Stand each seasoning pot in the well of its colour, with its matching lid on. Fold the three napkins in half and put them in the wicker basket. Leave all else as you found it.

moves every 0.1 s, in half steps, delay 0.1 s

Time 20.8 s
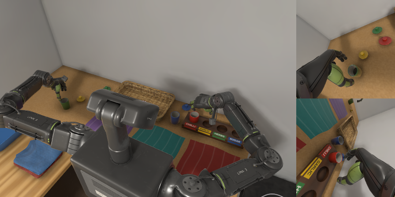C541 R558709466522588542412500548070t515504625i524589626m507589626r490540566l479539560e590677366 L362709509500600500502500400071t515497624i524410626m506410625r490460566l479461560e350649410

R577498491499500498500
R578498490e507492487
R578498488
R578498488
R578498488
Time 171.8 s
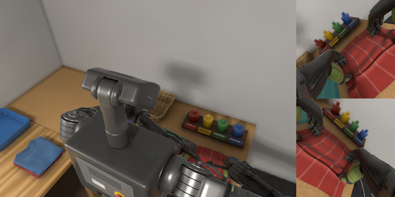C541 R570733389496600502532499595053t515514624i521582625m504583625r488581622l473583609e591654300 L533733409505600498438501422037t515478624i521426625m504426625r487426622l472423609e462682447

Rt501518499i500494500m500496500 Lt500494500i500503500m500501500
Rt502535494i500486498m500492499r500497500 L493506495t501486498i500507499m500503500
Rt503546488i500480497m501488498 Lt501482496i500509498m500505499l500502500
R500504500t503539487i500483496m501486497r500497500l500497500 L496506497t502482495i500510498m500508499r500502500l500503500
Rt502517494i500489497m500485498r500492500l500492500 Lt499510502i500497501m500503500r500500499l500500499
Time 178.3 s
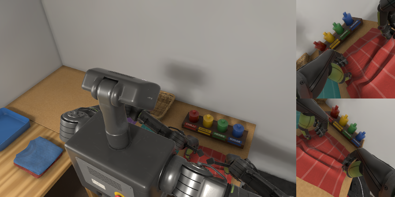C541 R570728389496600503532499595000t516543622i521557625m504558625r488553622l472556609e591652298 L537733416504600497437500422028t516475624i521431625m504432625r487430622l472428609e460681449

L504502516m500497501
L503502514t499497499
L502502512t499499500m500496501
L501502511t499500500i500499500
Lt499501500m500495501
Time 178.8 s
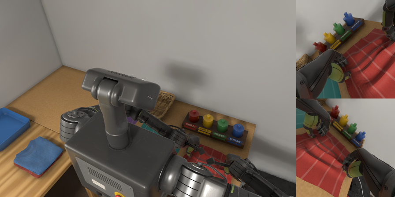C541 R570728389496600503532499595000t516543622i521557625m504558625r488553622l472556609e591652298 L538733418505600497437501422025t516472624i521431625m504432625r487430622l472428609e460680449

L498504505t498501500m500496501
Lt498501500
Lt498501500m499496501
L497504504500500500500t498502500
Lm499496502
Lt498503501m500495502r500499500l500499500
L497502504t498504501
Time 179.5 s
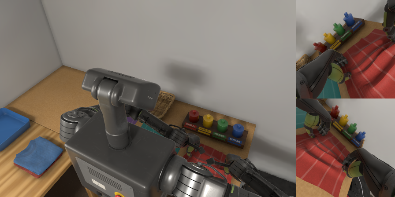C541 R570728389496600503532499595000t516543622i521557625m504558625r488553622l472556609e591652298 L539733419505600497437501422029t515474624i521430625m504431625r487429622l472428609e460680449

L495500503t498506501i500497500m500492502r500497500l501497500
L496494502t498507500m500491501
L496488500t499508500i500496500m500490501r500496500l500496500
L494486494t501507500i500495500m500491500r500495500l500495500
L492486489t501504500i500495500m500498499r500495500l500495500
L490490485t501506500i500492500m500497499r500492500l500493500
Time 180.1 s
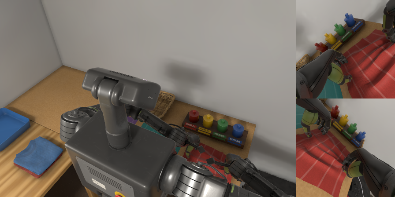C541 R570728389495600502532499595000t516543622i521557625m504558625r488553622l472556609e591652298 L538731418505600497437501422047t514484625i521425625m504419626r487424622l472422610e460679450

L487494484t501503500i500495500m500500499r500495500
L486498482t501508500i500491500m500494500r500491500l500494500
L488498482t500504500i500496500m500497500r500496500
L489498483t500508500i500492500m500492500r500492500l500492499
L490498485t500504500i500496500m500496500r500496500l500495499
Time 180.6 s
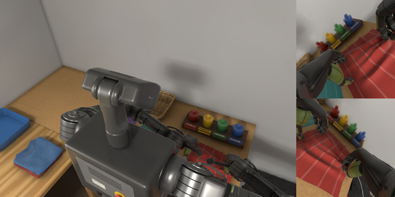C541 R570728389495600502532499595000t516543622i521557625m504558625r488553622l472556609e591652298 L535730414505600497437501422061t515491625i521415626m504415625r487414622l472413610e460681449

L492498489t500506500i500494500m500494500r500494500l500494498
L494498492i500497500m500497500
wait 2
Ll500501500
hold
Ll501501501
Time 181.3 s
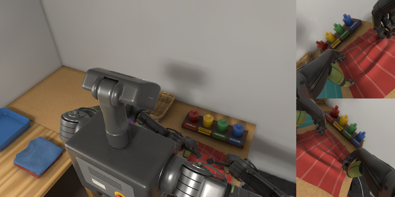C541 R570728389495600502532499595000t516543622i521557625m504558625r488553622l472556609e591652298 L534730412505600497437501422074t515498625i521409626m504409625r487408622l472408608e460681448

Ll501501501
hold
Ll500499500
hold
L497506499
L497512499
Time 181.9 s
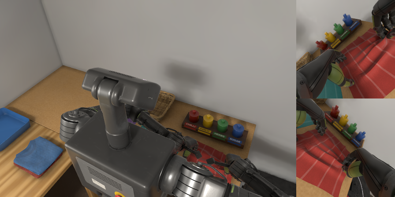C541 R570728389495600502532499595000t516543622i521557625m504558625r488553622l472556609e591652298 L534730412505600497437501422074t515498625i521409626m504409625r487408622l473408608e460681448

L497514499
L497512499
L497512499
L496512500
L496510500501500502500
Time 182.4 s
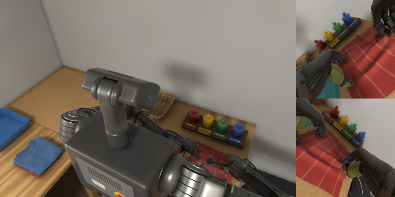C541 R570728389496600503532499595000t516543622i521557625m504558625r488553622l472556609e591652298 L534733412505600498437501422074t515498624i521409626m504409625r487408622l473408608e460683447

L496508500
L496506500
hold
Lt501499500
L496504500m501499501
hold
L497506499
Lt500499500
Lm500499501
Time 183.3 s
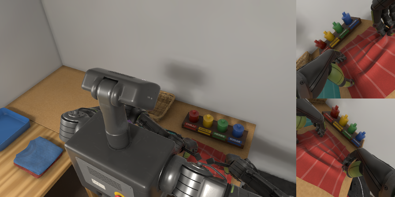C541 R570728389496600503532499595000t516543622i521557625m504558625r488553622l472556609e591652298 L534733412505600498437502422074t515498624i521409626m504409625r487408622l473408608e460683447

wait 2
Lt500497500m500501500r500506500l500504501
Lt500494500i500502500
hold
L496504502500500500500m500502500l499500500
Li500501500m500503500r500501500l499498499
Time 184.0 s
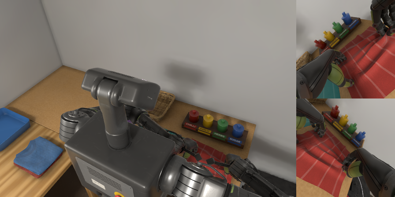C541 R570728389496600503532499595000t516543622i521557625m504558625r488553622l472556609e591652298 L534733412505600498437502422073t515498624i521410626m504408625r487413622l474415610e460683447

Li500501500r500501500l499498499
Lt500494501
L496506502i500501500r500501500
L496506502502500499500
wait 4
L496504502504498498500t500497500i500499500m500500501r500497500l499495499
L496504502505498497500t501500500i500497500m500498500r500494500l500494498
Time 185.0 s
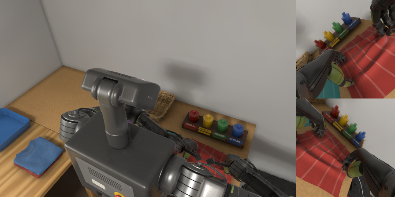C541 R570728389496600503532499595000t516543622i521557625m504558625r488553622l472556609e591652298 L534733411505600498437501422071t515497624i521412626m504411625r487415622l473417611e460683447

L498502501505500497500t500501500r500493500l500493498
Lt500501500m500498500l499493498
L497502499504500498500i500499500
hold
Ll500498499
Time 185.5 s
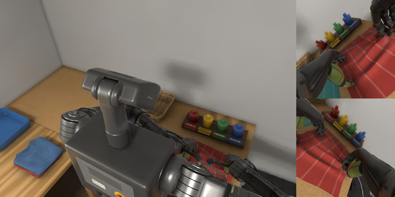C541 R570728389495600502532499595000t516543622i521557625m504558625r488553622l472556609e591652298 L534732412506600500438504422075t515499624i521409626m504408625r487408622l473408608e461683447

L496504500t501500500
hold
hold
Lt500497501m500501500r500506500l499502501
L498502501t500492501i500503500m500502500
L499502503t500497500i500499500m501500500
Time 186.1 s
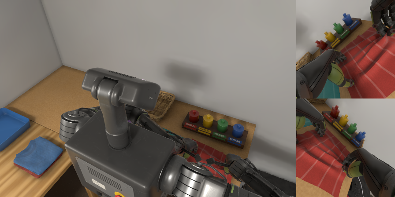C541 R570728389496600502532499595000t516543622i521557625m504558625r488553622l472556609e591652298 L534732412506600501438504422075t515498624i521409626m504409625r487410622l473411609e461683447

L498502505t500493500i500502500m500501500
L499502507t501496500i500504500m500505500
L500502509t500494500i500504500
L500502509t500499500i500504500m500505500r500502500l500502500
L502502508t500496501i500499500m500500499r500504500l500504500
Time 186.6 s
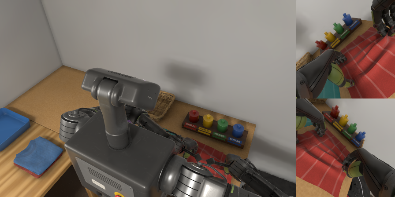C541 R570728389496600503532499595000t516543622i521557625m504558625r488553622l472556609e591652298 L534733412506600500438504422071t515499624i521413626m504414625r487414622l472411609e460683447

L502502508t500491501i500502500m500501500r500504500l500504500
L500502509t500497501i500504500m500504500
Lt500498501i500504500
Lt500497500i500499500m500500501r500502500l500502500
Lt499491501i500500499m500499500
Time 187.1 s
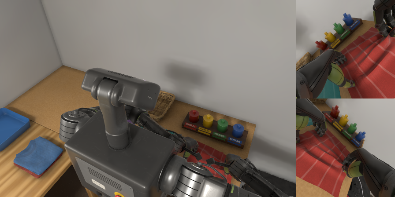C541 R570728389496600503532499595000t516543622i521557625m504558625r488553622l472556609e591652298 L535733413506600500438504422070t516503624i521417626m504418625r487418622l472416610e460683447

Lt500486501i500502500m500500499
Lm500501499
Li500503500m500501500r500501500l500501500
L500502504t500488500m500501500r500502500
Lt499499500m500500501
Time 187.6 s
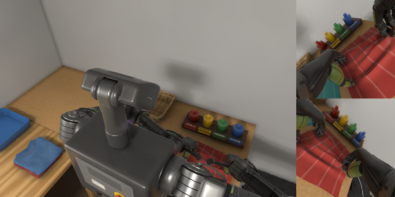C541 R570728389496600503532499595000t516543622i521557625m504558625r488553622l472556609e591652298 L535732413506600500438504422066t516499625i521419625m504417625r487420622l472418610e460683447

Lt500494500i500503500m500502500r500504500l500503500
Lt500497500i500501500m500501500r500502500l500502500
Lt500491501i500503500r500503500l500503500
Lt500488501i500504500m500502500
Lt500493500i500497500m500499500r500495500l500495500
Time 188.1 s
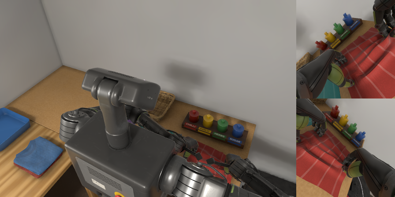C541 R570728389496600503532499595000t516543622i521557625m504558625r488553622l472556609e591652298 L535733413506600500438504422064t515499624i521421625m504419625r487423622l472421610e460683447

Lt500494500i500501500m500501500r500502499l501502500
Lt500490500i500503500m500502500
Lt500495501i500504500m500502500r500506500l500506499
Lt500493501r500502500
L498502505i500498500m500499500r500498500l500497500
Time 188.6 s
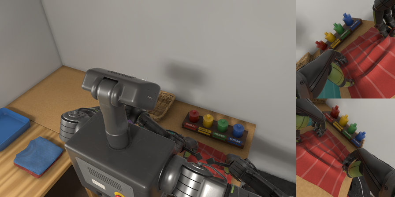C541 R570728389496600503532499595000t516543622i521557625m504558625r488553622l472556609e591652298 L535732413506600500438504422060t515498624i521425625m504421625r487426622l473424609e460683447

Lt500494500i500494500m500498500r500492500l500491500
L499502507t500497500i500501500m500501500r500498500l500498500
Lt500490501i500506500m500503500r500505500l500505500
Lt500494500i500502500m500501500r500503500l500504500
Lt500483500i500505499m500503499r500504500l500503500
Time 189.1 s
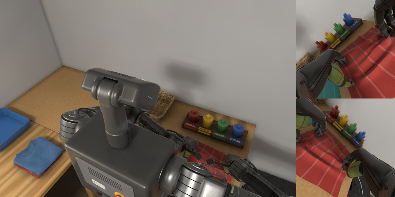C541 R570728389496600503532499595000t516543622i521557625m504558625r488553622l472556609e591652298 L535733414506600500438504422061t516499624i521424625m504421625r487423622l472422609e460683448

Lt499494500i500502500m500501500r500498500l500498500
Lt500486500i500508499m500504499r500505500l500505500
Lt499491500i500491501m500495501r500492500l501494500
L500504504t499494500i500499500m500500501r500501500l500501500
Lt500489500i500502500m500501500r500504500l500504500
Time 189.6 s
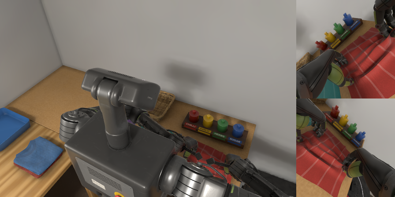C541 R570728389496600503532499595000t516543622i521557625m504558625r488553622l472556609e591652298 L535732414506600500438504422055t515495624i521426625m504422625r487424622l472423610e460683448

L498502505t500493500i500504500m500501500r500504500l500504500
L498502505t501484499i500506499m500503499r500504500l500504500
Lt500495500i500500501m500501500r500501500l501500500
Lt500487500i500504499m500504500r500504500l500504500
L501502506t500495500i500499500m500500501r500499500l500499500
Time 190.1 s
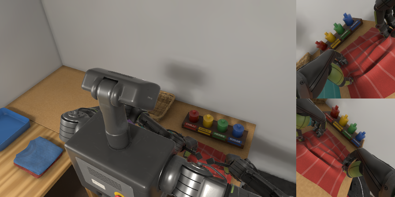C541 R570728389496600503532499595000t516543622i521557625m504558625r488553622l472556609e591652298 L535732414506600500438504422048t515491624i521431625m504425625r487429622l472427609e460683448

L500504504t500487500i500504499m500502500r500503500l500503500
Lt500493500i500500501r500499500l500499500
L497502504t501484499i500505499m500503499r500504500l500503500
Lt500497500i500495501m500499500r500500499l500499500
Lt500492500i500496500r500501500l500501500
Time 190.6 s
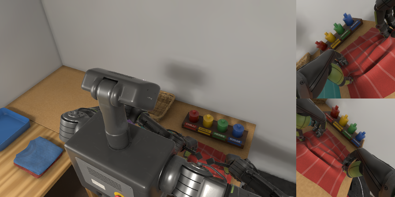C541 R570728389496600503532499595000t516543622i521557625m504558625r488553622l472556609e591652298 L535732414505600500438504422041t515487624i521434625m504428625r487432622l472429610e460683448

Lt500493500i500491501r500493500l500493500
Lt500491500i500495500
Lt500490500
Lt500489499
L500504504t500488499
Lt500488499
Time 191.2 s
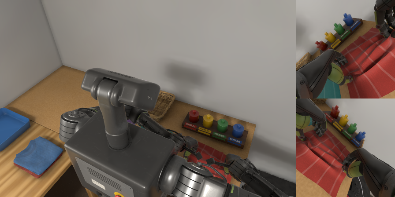C541 R570728389496600503532499595000t516543622i521557625m504558625r488553622l472556609e591652298 L535732414506600501438504422045t515486625i521426625m504426625r487426622l472423610e460683448

hold
Lt501489499
Lt501490499
Lt501490499
Lt501493499i500501500r500506500l500506500
L500502509t501489498i500505499m500502499
L501502511t500499500i500505500m500505500r500504500l500504500
L503502510
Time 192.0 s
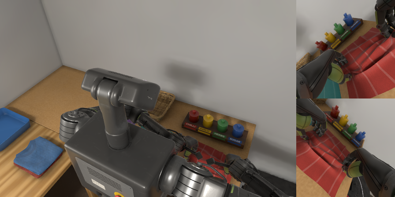C541 R570728389496600503532499595000t516543622i521557625m504558625r488553622l472556609e591652298 L535732415506600501438504422034t515477624i521428625m504427625r487430622l472428610e460682448

L502502508i500503501r500502500l500502500
L499502507t500499500i500499500m500499500r500504500l500504500
L499502507t501491499i500503500m500501500r500504500l500505500
L500504509t500493500i500504500m500504501r500503500
Lt500497499i500505500m500504500r500502500l501503500
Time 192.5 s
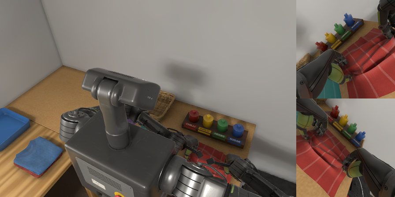C541 R570728389496600503532499595000t516543622i521557625m504558625r488553622l472556609e591652298 L536732416506600501438504422035t515481625i521432625m504430625r487434622l472432610e460682448

L500502509502500499500i500504500m500505500
Lt500491498i500503499m500501499r500504500l500504500
Lt500483497i500505498m500502499r500504500
Lt500494500i500502500m500501500r500505500l500504500
Lt501490498i500506499m500504499l500503500
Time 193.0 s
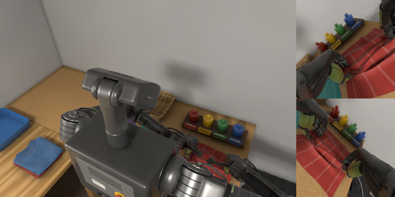C541 R570728389495600502532499595000t516543622i521557625m504558625r488553622l472556609e591652298 L537733417506600501438504422020t515472623i521439624m504435625r487439622l472437610e460682448

Lt500499501i500498501m500501500r500497500l500497500
L497502499t500500501m500499500r500497500l500497500
Lt500495499i500501499m500501500r500502500l500502500
L497504499t501486496i500509498m500504499r500505500
Lt501484495i500510497m500505499l500505500
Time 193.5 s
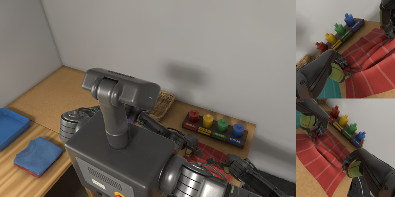C541 R570728389496600503532499595000t516543622i521557625m504558625r488553622l472556609e591652298 L537733417506600501438505422016t515469623i521440624m504437624r487440622l472438610e459682448

Lt501487496
Lt500496499i500503499m500502500r500502500l501503500
Lt500501501i500501500
Lt499504502i500500501m500500501r500502500
Lt499504502r500502500
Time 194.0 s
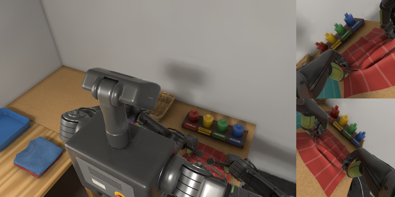C541 R570728389495600502532499595000t516543622i521557625m504558625r488553622l472556609e591652298 L537733417506600501438505422004t516462622i521445624m504441624r487444622l473443610e459682448

Lt499504502l500501500
Lr500502500l500502500
Lt500500501i499502500m500501500
Lt500495499i499505499m500503500r500502500
Lt501489496i499508498m500505499l500501500
Lt502484493i500511496m500507498r500502500l500502500
Lt502484493i500511496
L496502497t501484494
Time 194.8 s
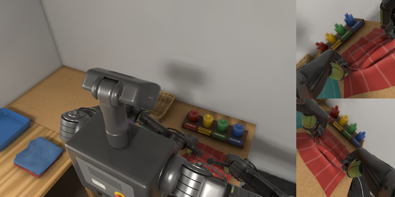C541 R570728389495600502532499595000t516543622i521557625m504558625r488553622l472556609e591652298 L537733418506600502438505422000t516460622i521446625m504445624r487448622l473446610e459682448

Li499512496m500504499r500501500l500501500
Lm500505499r500501500l500501500
Lt501484493i498513495r500502500l500502500
Lt501483493m501506498r500502500
Li498514495
hold
Lr500501500l500501500
Lt502482493m500505498
hold
R498496501 L495502496r500501500
R498492501502500499500 L494498497t502481492i499515494m500506497l500501500
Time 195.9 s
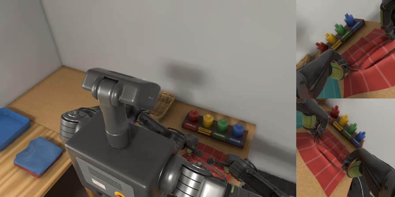C541 R570728389495600502532499595000t516543622i521557625m504558625r488553622l472556609e591652298 L537733418507600502438505422000t516460623i521446626m504446625r487452622l472450610e459682448

R499486503 L493488495
R499478503504500498500 L494476492
R499468503 L494464492
R500464504504500498500 L494458492
R500462504504500498500 L494454494
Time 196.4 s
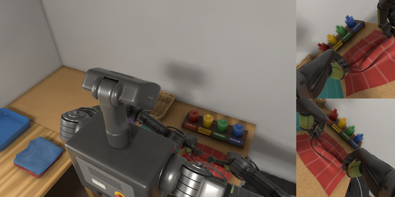C541 R571724390496600504532497595000t516543622i521557625m504558625r488553622l472556609e590650297 L536728416506600501438505422000t516460623i522446626m504447625r487452622l472451610e460681449

R499460503 L496454493502502499500
R499460503501500497500 L496454493e512476505
R499460503504500498500 L494454494502500499500e514476504
R499460503 L494454494e513480502
R499460503502500499500 L494456492e512484501
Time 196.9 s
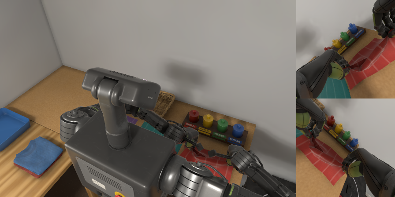C541 R571714391498600506532495595000t516543622i521557625m504558625r488553622l472556609e589646295 L535718415507600502437506423000t516460623i522446626m504447625r487452622l472451610e462676450

R499460503 L494454494502500499500e513478502
R499462503502500499500 L494454494e514472504
R499464503 L497456495502500499500e516460505
R499466503502500499500 L495462496e515450508
R500472500 L495470496e511452508
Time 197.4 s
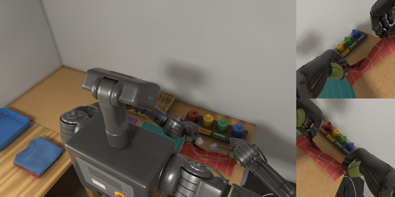C541 R572703392498600508532492594000t516543622i521557625m504558625r488553622l472556609e588644293 L534705413507600504437507422000t516460623i522446626m504447625r487452622l472451610e466668451

R498482501502500499500 L496480497e507466505
R498488501 L497488499e505478502
hold
L497496499
hold
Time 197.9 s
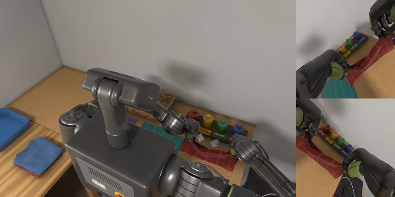C541 R572699392499600510532491594000t516543622i521557625m504558625r488553622l472556609e588643292 L534700413507600504437508422000t516460623i522446626m504447625r487452622l472451610e467660452

hold
hold
hold
hold
hold
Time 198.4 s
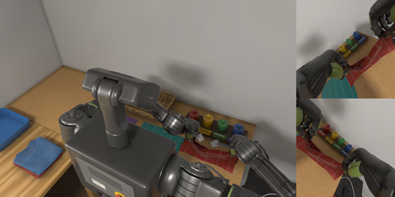C541 R572699392499600510532491594000t516543622i521557625m504558625r488553622l472556609e588643292 L534700413507600504437508422000t516460623i522446626m504447625r487452622l472451610e467660452

hold
hold
hold
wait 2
B499502502
B495511511
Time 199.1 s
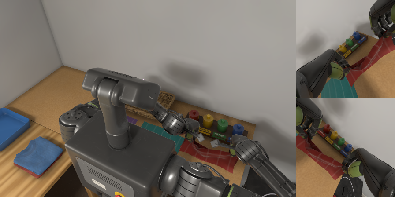C541 R572699392499600509532491594000t516543622i521557625m504558625r488553622l472556609e588643292 L534700413507600504437508422000t516460623i522446626m504447625r487452622l472451610e467660452

L496498500501500497500 B488525525
R488494502 B481538538
B478544544
B479542542
L503498496 B484533533
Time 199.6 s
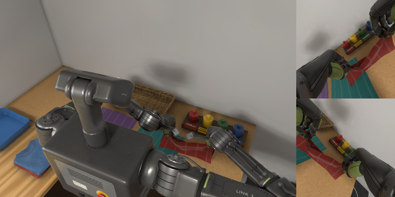C541 R546699405498600509520491598000t516543622i521557625m504558625r488553622l472556609e577643306 L506700422508600505447509416000t516460623i522446626m504447625r487452622l472451610e440661453

B491519519
hold
hold
hold
hold
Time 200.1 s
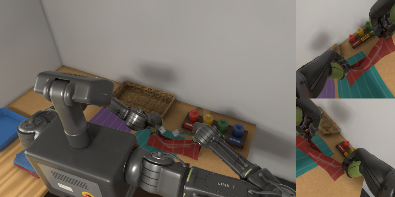C541 R538700409497600509516491598000t516543622i521557625m504558625r488553622l472556609e569642313 L497700423507600505451508413000t516460623i522446626m504447625r487452622l472451610e424661451

hold
hold
hold
hold
hold
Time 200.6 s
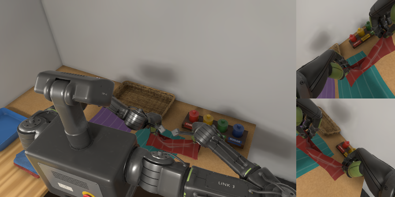C541 R537699410498600509516491598000t516543622i521557625m504558625r488553622l472556609e570643314 L496700424508600505451508413000t516460623i522446626m504447625r487452622l472451610e424661452

hold
hold
hold
hold
hold
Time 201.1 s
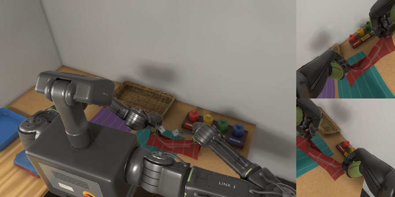C541 R537699410497600509516491598000t516543622i521557625m504558625r488553622l472556609e570643314 L496700424507600505451508413000t516460623i522446626m504447625r487452622l472451610e424661452

hold
hold
hold
R491496505 L491496505e494488506
R486494512 L486494512e485480510
R477490526502502499500 L477492526502502499500e472472515
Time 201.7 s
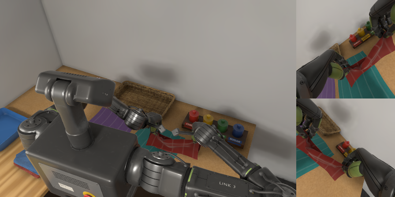C541 R537699410497600509516491598000t516543622i521557625m504558625r488553622l472556609e570644314 L496700425507600506451509413000t516460623i522446626m504447625r487452622l472451610e423660452

R470488537 L468488537504502498500e456474519
R457486543504502498500 L457488548504502498500e441482520
R452482546505504497500 L453486552504504498500e429486520
R450482547 L449486554504504498500e423488516
R451480549504502498500 L450482556504502498500e422486512
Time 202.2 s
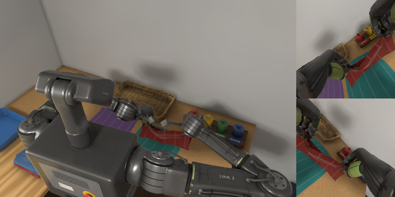C541 R527696421499599512518488598000t516543622i521557625m504558625r488553622l472556609e573655331 L486697437509599508449512415000t516460623i522446626m504447625r487452622l472451610e409654457

R451482549505504497500 L452484555504502498500e421488508
R453484548 L453486552504504498500
R454484549504502498500 L451486553504504500500e422502498
R454484549504504498500 L449484554504502500500
R451482549505504497500 L451484553504502498500
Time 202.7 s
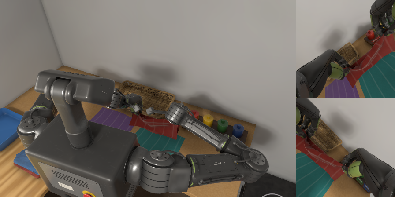C541 R515692435500599515520485597000t516543622i521557625m504558625r488553622l472556609e570665357 L473694452510599511447515417000t516460623i522446626m504447625r487452622l472451610e387652459

R451482549 L452484555505504497500
R454484549504502498500 L453486557
R458484554505504497500 L457488559504502498500
R464486555505504497500 L463488563504502498500
R467488558e465494557 L468490564505504497500e452490482
